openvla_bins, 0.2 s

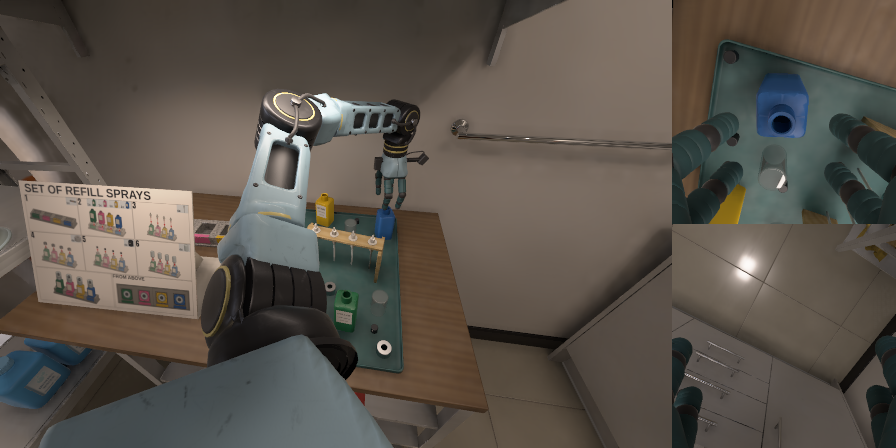R 519 250 100, 0 77 64, -37 -60 71, 112, tips 19 -66 131, 19 66 131, -19 66 131, -19 -66 131. L 148 -76 730, 0 77 64, 12 64 -76, 56, tips 19 36 131, 19 -36 131, -19 -36 131, -19 36 131. Base. Head 68 40. Camera 566, 0 -76 -64

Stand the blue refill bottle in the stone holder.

128 128 128 128 128 128 255 128 128 128 128 128 128 128 128 128 128 128 128 129 135 137 129 131 130 129 128 128 128 128 128 128 128 128 128 128 128 128 128 128 128 128 128
